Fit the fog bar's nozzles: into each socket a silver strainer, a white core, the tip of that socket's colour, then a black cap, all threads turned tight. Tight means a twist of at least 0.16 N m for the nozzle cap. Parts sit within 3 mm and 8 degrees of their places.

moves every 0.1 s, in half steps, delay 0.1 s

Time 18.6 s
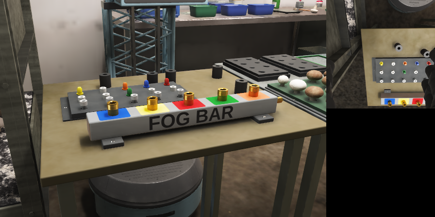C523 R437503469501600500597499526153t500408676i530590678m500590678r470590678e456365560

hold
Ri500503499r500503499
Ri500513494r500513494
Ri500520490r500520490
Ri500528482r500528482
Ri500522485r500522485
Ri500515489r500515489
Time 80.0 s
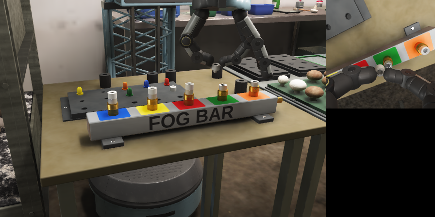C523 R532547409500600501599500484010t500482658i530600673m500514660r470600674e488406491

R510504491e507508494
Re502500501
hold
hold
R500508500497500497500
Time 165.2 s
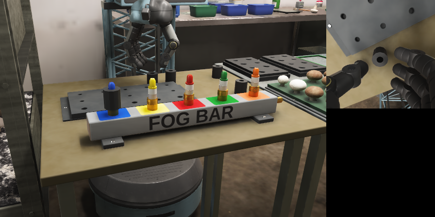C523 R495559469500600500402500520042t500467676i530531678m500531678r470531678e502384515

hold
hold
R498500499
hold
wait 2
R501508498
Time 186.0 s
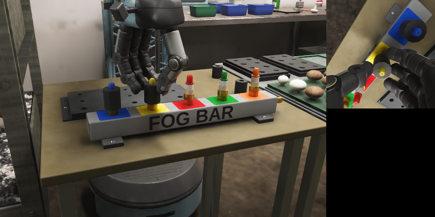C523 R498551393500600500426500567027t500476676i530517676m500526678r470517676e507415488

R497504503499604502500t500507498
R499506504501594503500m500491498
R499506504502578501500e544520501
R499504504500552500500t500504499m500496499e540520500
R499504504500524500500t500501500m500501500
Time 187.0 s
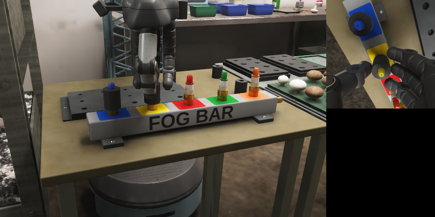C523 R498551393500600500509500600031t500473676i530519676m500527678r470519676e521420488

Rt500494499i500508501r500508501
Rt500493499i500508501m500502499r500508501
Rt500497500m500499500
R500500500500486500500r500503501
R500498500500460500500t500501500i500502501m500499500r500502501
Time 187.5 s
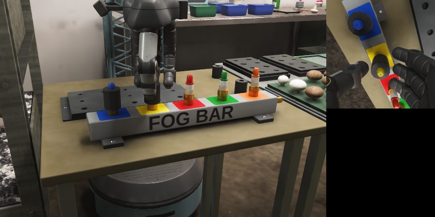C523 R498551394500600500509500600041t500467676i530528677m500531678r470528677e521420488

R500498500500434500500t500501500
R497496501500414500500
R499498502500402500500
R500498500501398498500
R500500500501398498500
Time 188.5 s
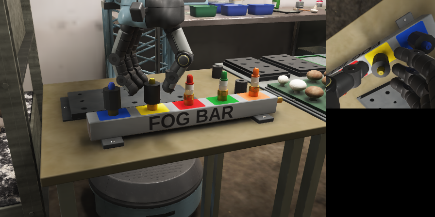C523 R498551394500600500402500519040t500467676i530530678m500530678r470530678e504414488

R500500500501394498500
R500500500500394500500
R502500501500394500500
R502498501500394500500e446498497
R498498499500394500500
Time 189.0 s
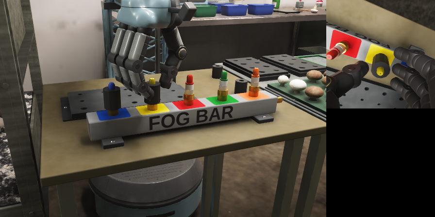C523 R498551394500600500426500432040t500467676i530530678m500530678r470530678e493412487

R498498499501396498500
R500500500501396498500
R500500500500394500500
R499500502500394500500
R501500503500394500500
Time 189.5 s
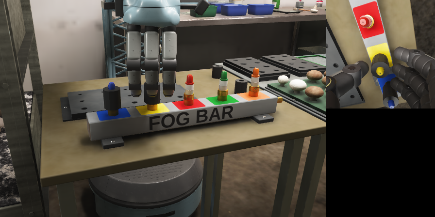C523 R497551394500600500510500400040t500467676i530530678m500530678r470530678e480413487

R500500500500396500500
R498500499500398500500
R500498500500398500500
R500500500500398500500
R500500500500400500500e452518497
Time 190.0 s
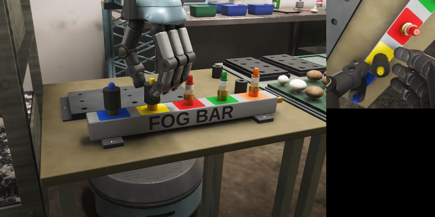C523 R497551394500600500585500447040t500467676i530530678m500530678r470530678e469415486

R500500500500400500500
R500498500500400500500
R500500500499400502500
R500502500499402502500
R500500500500402500500
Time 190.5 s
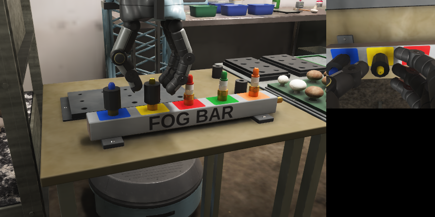C523 R497551394500600500595500532040t500467676i530530678m500530678r470530678e458420485

R497500501500404500500e456526499
R500502500500404500500
R500504500499404502500
R500502500499404502500
R500502500500408500500t500503500i500496500m500497500r500496500e456536499
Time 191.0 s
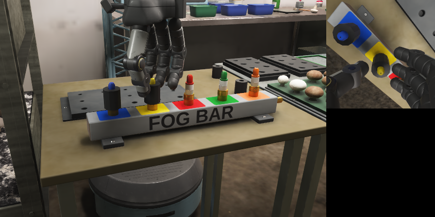C523 R497552395500600500539500592040t500467676i530530678m500530678r470530678e449426485

R498500499500420500500t500505500i500495500m500495500r500495500
R498502499500444500500i500495500r500495500
R502498501500472500500t500505500i500495500m500495500r500495500
Rt500505500i500496500m500500499r500496500
Rt500503499i500498499m500498499r500498499
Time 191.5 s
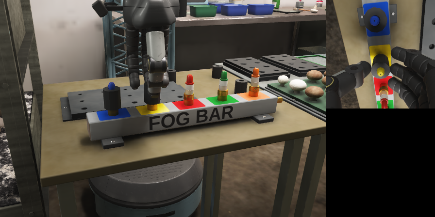C523 R497552395500600500481500598031t500472676i530525678m500526678r470525678e442432485

R500500500500512500500t500511496i500495498m500494498r500495498
R502500501500534500500t500519493i500491497m500488497r500491497
R502500501500560500500t500521492i500490497m500487497r500490497e515486501
R501500503501582498500t500521492i500492498m500485496r500492498
R500500504501594498500t500519493m500484496
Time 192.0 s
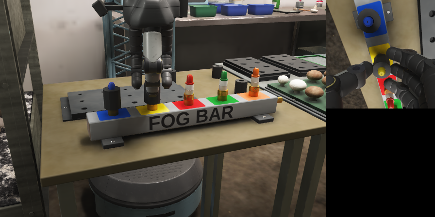C523 R497552394500600500502500600027t500476675i530516676m500526678r470516676e444431484

R502500505500598500500t500516494i500499500m500485496r500499500
R503500503500600500500t500512496i500501501m500488497r500501501
R503500503500600500500t500510497i500503502m500489498r500503502e533476504
R505502504501598498500t500508498i500504502m500490498r500504502
R505502504501598498500t500506498i500504501m500491498r500504501
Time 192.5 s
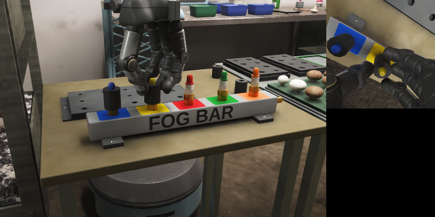C523 R496552394500600500575500566027t500477675i530513676m500527678r470513676e452424485

R506502502500600500500t500504499i500504501m500492499r500504501
R504502501500604500500t500503499i500504501m500494499r500504501
R504502501500604500500m500493499
R503502499500604500500t500506498m500494498
R503502499500602500500i500500499m500493498r500500499e540486502
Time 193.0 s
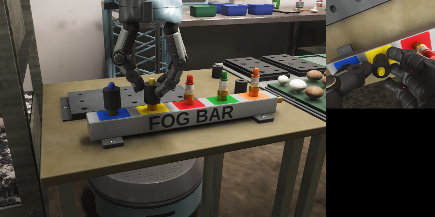C523 R497552394500600500599500484028t500474676i530518677m500525679r470518677e462419486

R503502499500602500500t500508498
R502502501500602500500t500509497i500498499m500493498r500498499
R502502501500604500500t500511497i500498500m500492498r500498500
R503502499500604500500t500512496i500497500m500491498r500497500
R503502499498604499500t500512496m500490497
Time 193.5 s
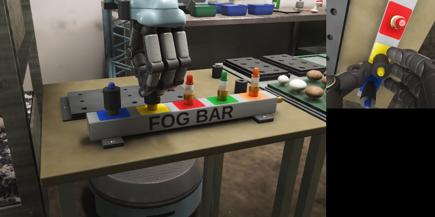C523 R497552394499600500550501413027t500475676i530518676m500525678r470517676e473415486

R503502499498606499500t500512496
R501502498500606500500t500519493i500495498m500486496r500495498e542494501
R501504498500606500500t500522491i500494497m500483494r500494497
R501504498500608500500t500522491i500494497m500482494r500494497
R499502497500608500500i500496499r500496499
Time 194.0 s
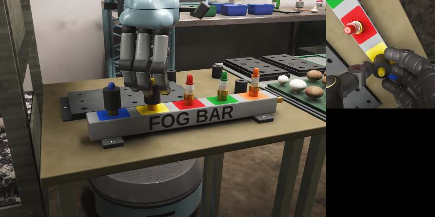C523 R497552394500600500462500408026t500477675i530512675m500526678r470512675e484413486

R498502495500608500500t500520492m500480494
R497502497500608500500
R497502497500608500500
R494504498500606500500e542506501
R494504500500606500500
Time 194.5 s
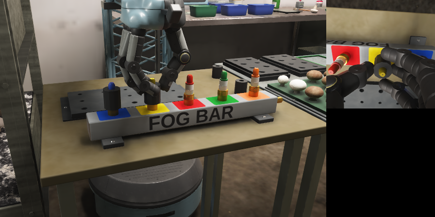C523 R498551394500600500403500476026t500478675i530509674m500527679r470509674e497413487

R494504500499606502500
R494504500502604501500
R495504502502604501500e538512501
R494504504500604500500
R494504504499602502500
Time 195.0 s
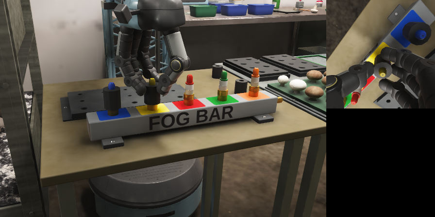C523 R498551393500600500421500562026t500478675i530509674m500527679r470508674e508415487

R494504504500602500500
R494504504500600500500t500514495m500485496
R493504506500590500500t500504499m500495499
R490502505501570503500t500499500m500501500e548524503
R487502506502542501500i500502500r500501500e536520500
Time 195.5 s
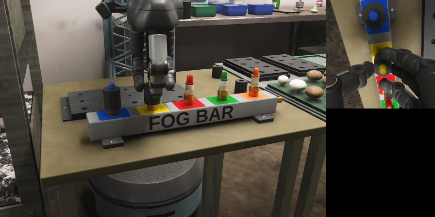C523 R499551393500600499494501600026t500477675i530508674m500527679r470508674e518418488

R494502504t500500499m500502500r500502500
Ri500503500
Rt500499499i500504500m500504499r500504500
Rt500494499i500512502m500506499r500512502
Rt500491500i500517503m500506499r500517503
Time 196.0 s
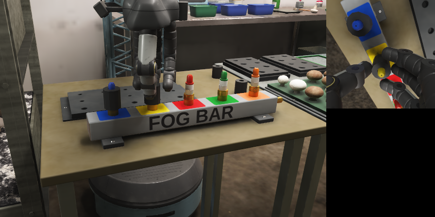C523 R498551393500600500512500599032t500474675i530511674m500529679r470510674e523421488

Rt500490500i500516503m500503500r500516503
Rt500497501i500509502m500498500r500509502
R500500500500486500500i500505502r500505502
R500498500500464500500t500503501m500497500r500503501
R499496502500440500500m500498500
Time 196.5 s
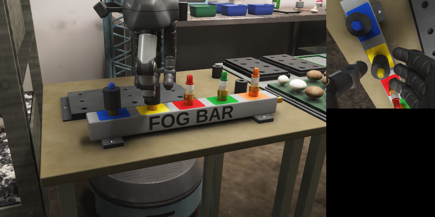C523 R498552394500600500509500600044t500466676i530528677m500532678r470528678e523421488

R499494502500420500500
R500498500500408500500
R500502500501404498500
R500502500501404498500
R500502500500406500500t500501500i500499500r500499500
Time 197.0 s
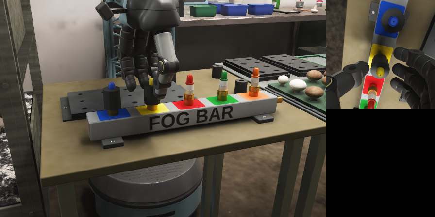C523 R498551394500600500444500583039t500468676i530530678m500530678r470530678e515417488

R502502501500418500500t500505500i500495500m500496500r500496500
R502502501500434500500t500508500i500492500m500492500r500492500
R500500500501458498500t500511500i500489500m500489500r500490500
Rt500507500i500494500m500489500r500489500
Rt500500499i500494500m500500499r500495500
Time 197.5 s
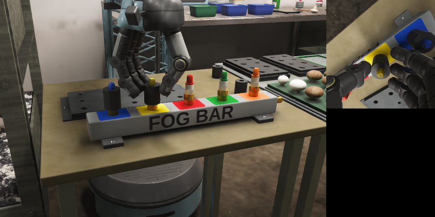C523 R498552394500600500406500533029t500473676i530523678m500526678r470524678e507415487

Rt500504499i500499500m500497499r500499500
Rt500514495i500495498m500492497r500497498
Rt500523491i500491496m500487496r500492496
R500500500500514500500t500527489i500489495m500484495r500490496
R497498501499534502500m500483495
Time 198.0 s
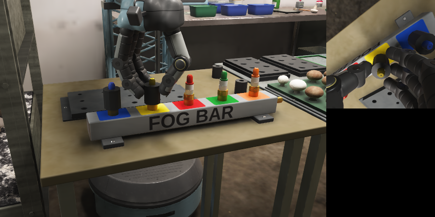C523 R498552394500600500405500532028t500475676i530515677m500526679r470516677e507415487

R495498502499560502500t500523491m500481495
R493498502500582500500i500498500m500481494
R491498501500594500500t500521491m500480494
R490498498499598502500m500479493
R487498500499600502500
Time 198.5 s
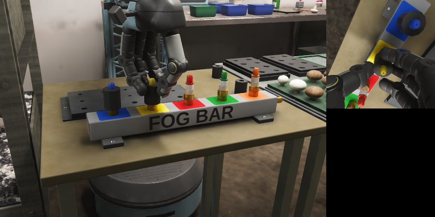C523 R500552394500600500433500575025t500479675i530506673m500527679r470509674e514417488

R483498500499600502500t500518492i500503501m500481494
R484498503499590502500t500509497i500502501m500491498
R487498506499572502500t500500499i500501500m500501500
R487500506499546502500t500500499i500501500r500501500
R492500505500522500500t500501499i500501500m500501500
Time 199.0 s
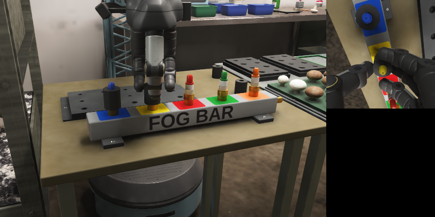C523 R499552393500600500502500600027t500477676i530504673m500527679r470509674e523421488

Rt500502499i500502500m500501500r500502500
Rt500501499i500503500m500503500r500503500
R499500504t500497499i500509501m500505499r500508501
Rt500493500i500519504m500507499r500516503
Rt500491499i500521504r500517503
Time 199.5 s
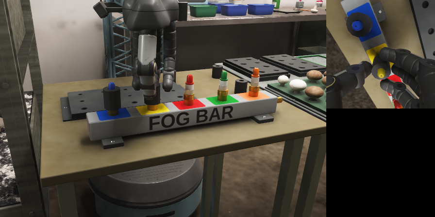C523 R498552393500600500512500599034t500473676i530508673m500530679r470512674e524421488

Rt500491500i500517504m500503500r500514503
Rt500497500m500499500
R500494500t500500501r500504501
R500482500i500502501m500497500
R500466506500496500500t500502500
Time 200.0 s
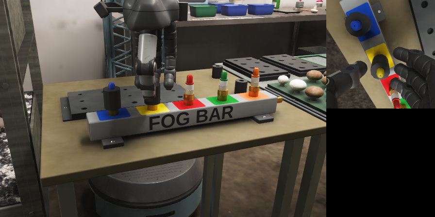C523 R498551394500600500512500599046t500465676i530529678m500534678r470530678e524421488

R502450522500486500500m500498500r500501500
R507448545500468500500i500501500e490436539
R511468574500444500500e484424550
R514492597502422501500
R515508604502406501500
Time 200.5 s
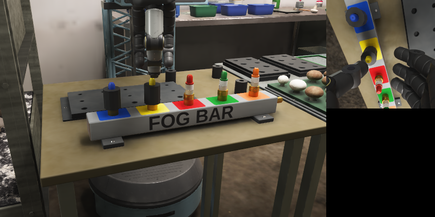C523 R499542402500600499490501600042t500467676i530531678m500531678r470531678e522409496

R515508597503400499500
R513510592503398499500
R511510587503398499500
R511512585500396500500
R511514585500394500500
